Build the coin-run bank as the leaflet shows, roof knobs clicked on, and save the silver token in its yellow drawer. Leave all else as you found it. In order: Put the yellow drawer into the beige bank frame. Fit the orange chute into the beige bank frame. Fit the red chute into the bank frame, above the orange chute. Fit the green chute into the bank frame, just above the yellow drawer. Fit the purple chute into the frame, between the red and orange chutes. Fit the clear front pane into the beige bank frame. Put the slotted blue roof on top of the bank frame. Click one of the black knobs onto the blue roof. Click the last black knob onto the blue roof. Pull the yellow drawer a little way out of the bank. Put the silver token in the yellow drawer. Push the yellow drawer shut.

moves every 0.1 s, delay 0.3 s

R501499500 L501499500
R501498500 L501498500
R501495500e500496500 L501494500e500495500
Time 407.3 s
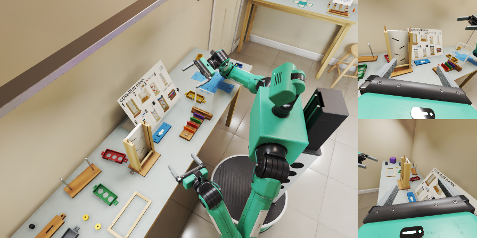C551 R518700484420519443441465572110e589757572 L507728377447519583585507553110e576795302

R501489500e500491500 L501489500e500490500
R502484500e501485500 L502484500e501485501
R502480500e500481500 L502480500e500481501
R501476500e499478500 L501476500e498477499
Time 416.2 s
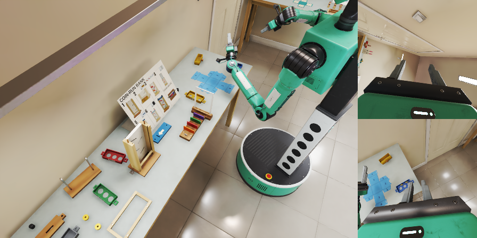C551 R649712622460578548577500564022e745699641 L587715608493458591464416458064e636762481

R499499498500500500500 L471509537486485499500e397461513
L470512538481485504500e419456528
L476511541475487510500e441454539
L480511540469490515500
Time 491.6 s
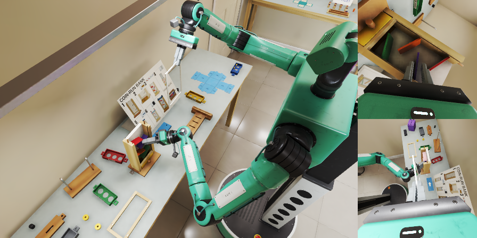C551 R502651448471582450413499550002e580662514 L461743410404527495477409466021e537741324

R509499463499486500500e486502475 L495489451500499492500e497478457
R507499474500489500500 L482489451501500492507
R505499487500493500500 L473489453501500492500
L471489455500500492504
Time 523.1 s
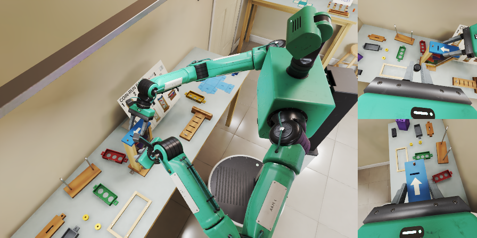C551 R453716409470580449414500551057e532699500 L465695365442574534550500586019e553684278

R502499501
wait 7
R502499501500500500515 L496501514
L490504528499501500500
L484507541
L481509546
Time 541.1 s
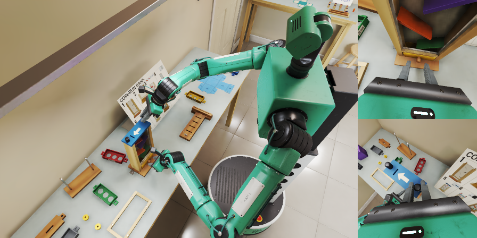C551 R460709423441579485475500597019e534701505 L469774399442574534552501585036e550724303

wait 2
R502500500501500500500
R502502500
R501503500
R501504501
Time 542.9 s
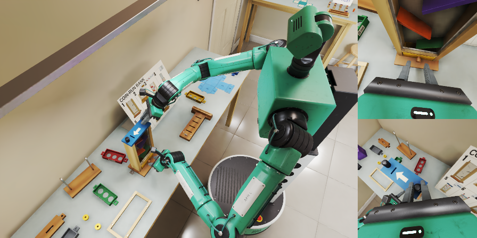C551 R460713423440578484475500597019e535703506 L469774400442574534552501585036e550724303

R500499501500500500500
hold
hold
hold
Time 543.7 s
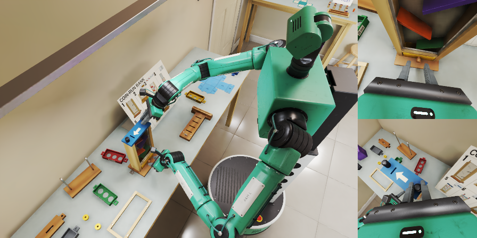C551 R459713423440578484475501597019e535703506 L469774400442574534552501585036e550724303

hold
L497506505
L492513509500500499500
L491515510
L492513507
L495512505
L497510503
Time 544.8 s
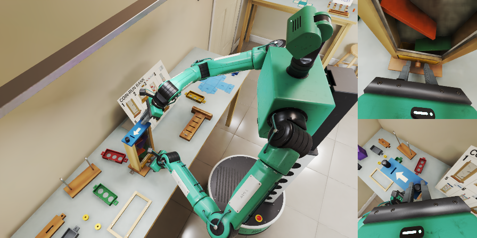C551 R459713423440578484475501597019e535703506 L464782403443575534552501585036e548727309

hold
L501499500
hold
hold
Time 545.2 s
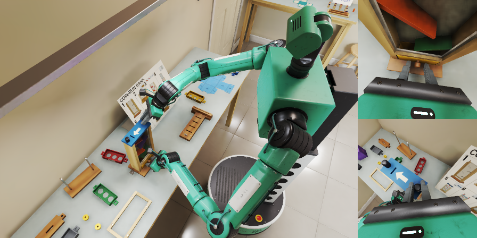C551 R459713423440578484475501597019e535703506 L464783404443575534552500585028e548728309

L501499500500500500495
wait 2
L506499498
L510499495
L513499494
L513499494
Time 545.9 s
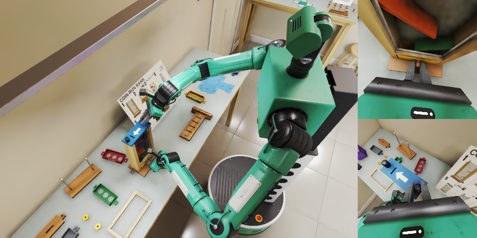C551 R459713423440578484475501597019e535703506 L464783403443575534552500585015e548728309

L513499494
L512499495
L507499497
L503499499
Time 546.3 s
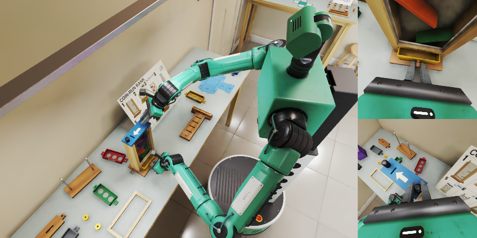C551 R459713423440578484475501597019e535703506 L469783401443575534552500585015e551727306

hold
hold
R501499501500500500500
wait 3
R501499501500500500514 L501499501500500500513
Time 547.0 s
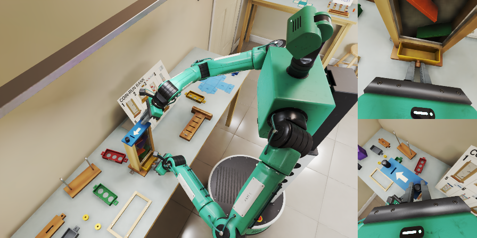C551 R459713423440578484475501597019e535703506 L471783399443575534552500585015e552726303

hold
hold
hold
hold
hold
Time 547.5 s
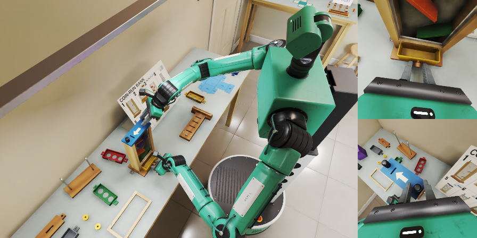C551 R459713423440579484475501597033e535703506 L471783399443575534552500585028e552726304

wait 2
R502493501500500501500 L504495498500500500506
R505480502 L512487494
R509467503 L521478495
R513458504 L530472505
R520460510 L536471517499499500496
R530470522 L537473528499499499500
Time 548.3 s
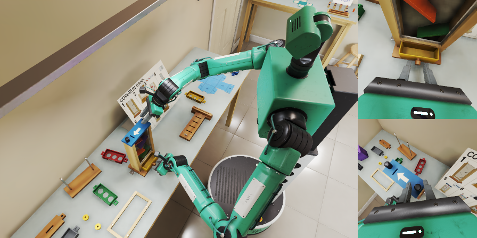C551 R460709423440578484475500597033e534702506 L474779398443575534552500585034e553725302

R537485532e508497533 L537477536499500499496
R540500537 L536480541
R536509534 L535484543500500499496
R527510525 L533487544500500499500e494525539
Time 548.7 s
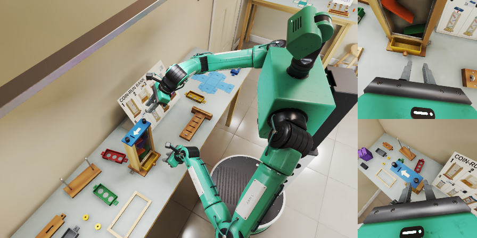C551 R470694429439578484475500597033e533696511 L488768405444576533551501586026e555725300

R517506516 L532491545e495526545
R510504509 L530494547e495525548
R506502505 L529500548e495523550
R504501503 L526507547499500499500e499521549
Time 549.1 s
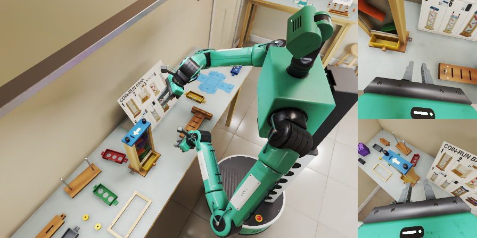C551 R483697441439578484475500597033e539699525 L503762423444576533552500586022e552734313

L520512541
L511515527
L505515514
L502510506
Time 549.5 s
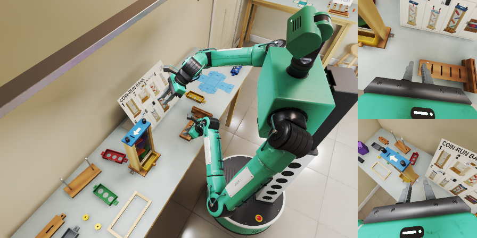C551 R485698443440578484475500597033e541700528 L514763443445577532551501586022e551744334

L501505502
L501502501
hold
hold
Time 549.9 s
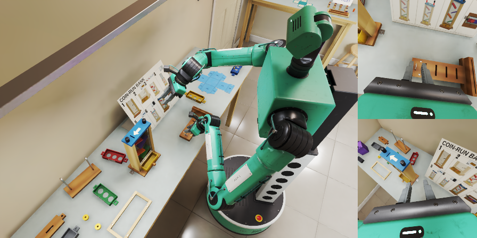C551 R485698443440578484475500597033e541700528 L516768449445577532551501586022e552747341

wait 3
R501499499 L500500499
hold
R501499499
hold
hold
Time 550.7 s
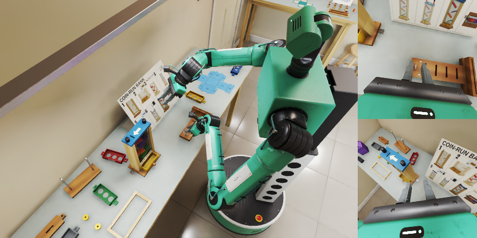C551 R485698443440578484475500597033e541700528 L516769449445577532552501586022e552747341

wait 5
L499507500
L498516501
L498519502
L498517502
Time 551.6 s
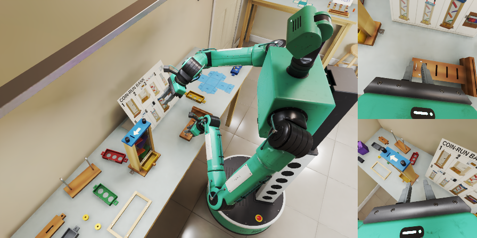C551 R485698443440578484475500597033e541700528 L516769449445577532552501586022e552747341

L498515501
L499512500
L501506500
L501502500
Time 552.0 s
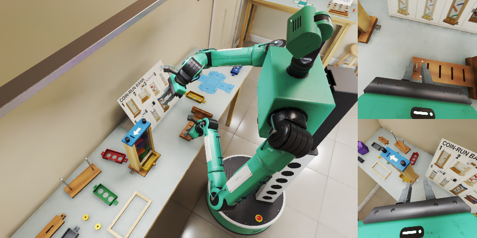C551 R485698443440578484475500597033e541700528 L514777450445577532551501586022e554748341

hold
L501499500500500500478
hold
hold
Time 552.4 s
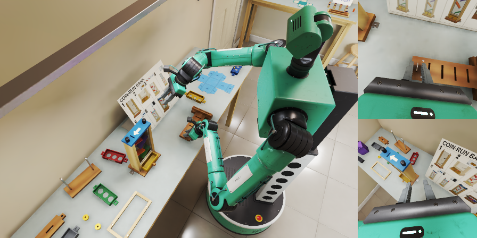C551 R485698443440578484475500597033e541700528 L514780450445577532551501586022e555748341

hold
hold
hold
L501491500
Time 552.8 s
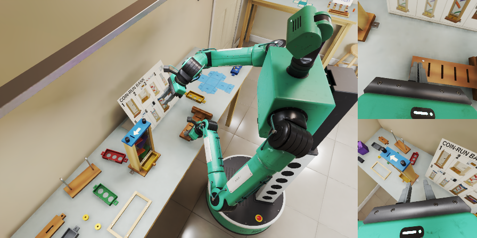C551 R485698443440578484475500597033e541700528 L514779450445577532551501586001e554748341

L500482499
L497472495e493495498
L492468489e491493493
L484470478
L477476468
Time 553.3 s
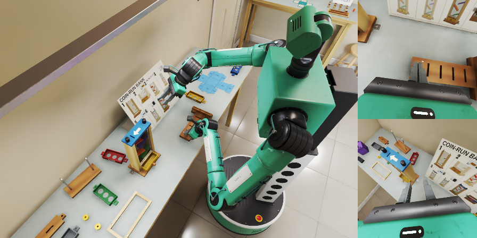C551 R485698443440578484475500597033e541700528 L514776450445577532552500586001e553748341

R501499499 L473481462
L472485461
L471489460e497479464
L470491460e499479465
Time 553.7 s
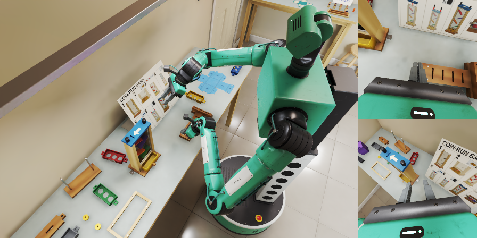C551 R485698443440578484475500597033e541700528 L507764441445577532552501586001e549743334

L470494460500500499500e500479466
L469496461
L467498463
L466501465500500501500
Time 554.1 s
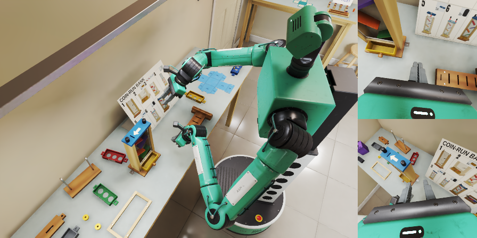C551 R485698442440578484475500597033e541700527 L495760424445577533552500586001e547734318

L465505468
L466508474
L473508485
L482507495
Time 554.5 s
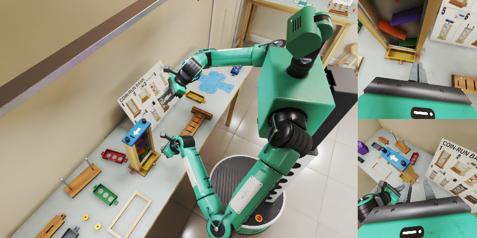C551 R485698442440578484475500597033e541700527 L481759409446577533552500586001e547725306

L490505500
L495502501
L499501501
L500500501
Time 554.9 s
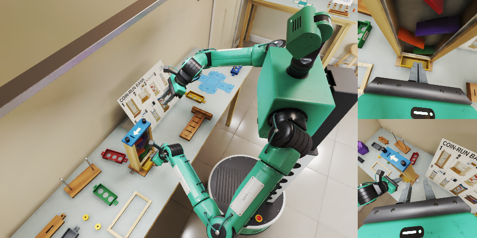C551 R485698442440578484475500597033e541700527 L469763401446577533552500585001e546721304

hold
hold
hold
hold
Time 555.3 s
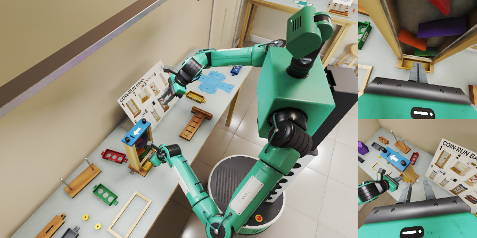C551 R485698442440578484475500597033e541700527 L467764401446577533552500586001e546722304

hold
L502498501
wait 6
L501499501
hold
L499503502502500499500
L493509504505500498500
L491515505507500496500e501508507
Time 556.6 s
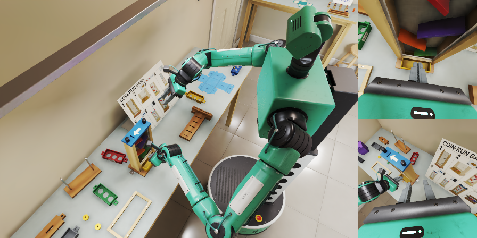C551 R485698442440578484475500597033e541700527 L467764401446577533552500586001e546722305

L494518504508500495500
L498518502508500495500
L499516501507500497500
L500513500505500498500
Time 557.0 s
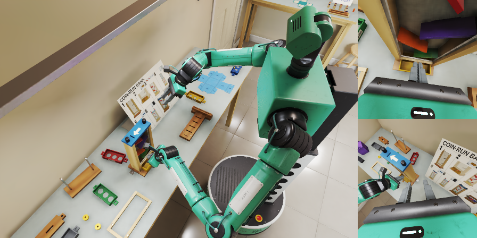C551 R485698442440578484475500597033e541700527 L464768403448577537552493585001e546723306

L500511501
L501509501
L501507501
L501504500
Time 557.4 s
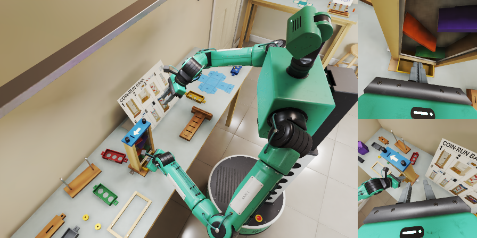C551 R485698442440578484475500597033e541700527 L463775403452576545551482584001e547725306

L501501501
hold
hold
L501500500500500500511
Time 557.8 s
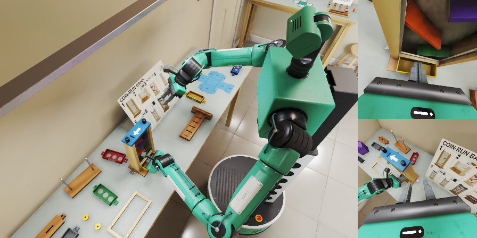C551 R485698442440578484475500597033e541700527 L463779403453576545551481584001e548726307

hold
hold
hold
hold
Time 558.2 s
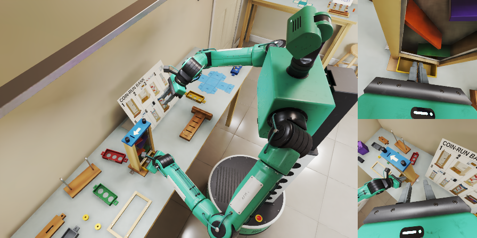C551 R485698442440578484475500597033e541700527 L463779403453576545551481584012e548726307

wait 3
L501497501500500500508
L502490500
L505482498499500501511
L514483494495500506500
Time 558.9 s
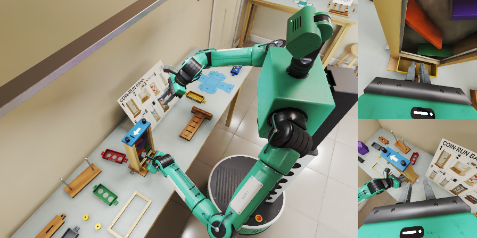C551 R485698442440578484475500597033e541700527 L463779403453576545551481584012e548726307

L523490490491500511503
L522503490491499511500
L514514494494499508500
L506520498497500504500
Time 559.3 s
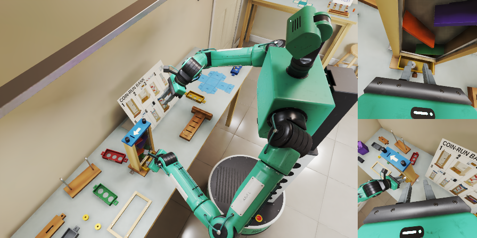C551 R485698442440578484475500597033e541700527 L467774401449575542552488585032e549724305

L501520501
L500512501
L501504501
hold
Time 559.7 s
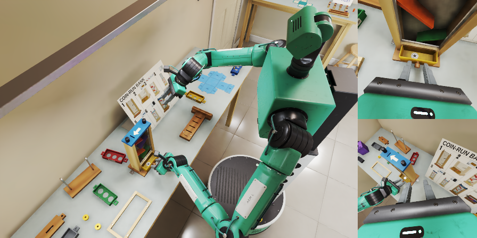C551 R485698442440578484475500597033e541700527 L471779399441572536552500586032e555727302

hold
hold
L499499501499500500500
L496499502e498504506
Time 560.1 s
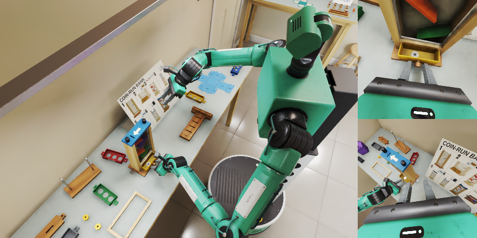C551 R485698442440578484475500597033e541700527 L471782399441572536552500586032e556729303

L495499503e497504507
L496499503
L497498504
L497499504
L496499504
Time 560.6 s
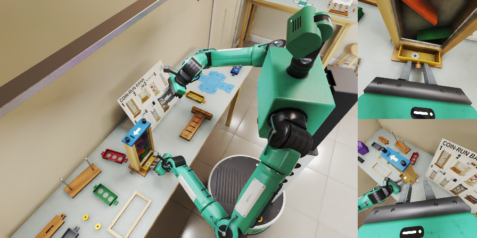C551 R485698442440578484475500597033e541700527 L470782399441573535552500586032e555730305

L496499503
L496499503
L497499503
L497499503
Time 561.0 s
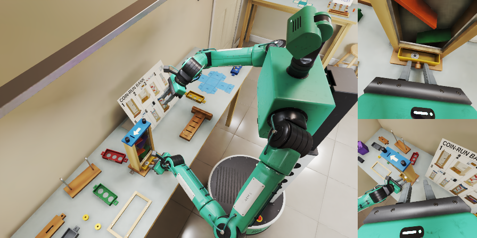C551 R485698442440578484475500597033e541700527 L468782401441573535552500586032e554730306

L496499503
L496499504
L496498504
L497498503
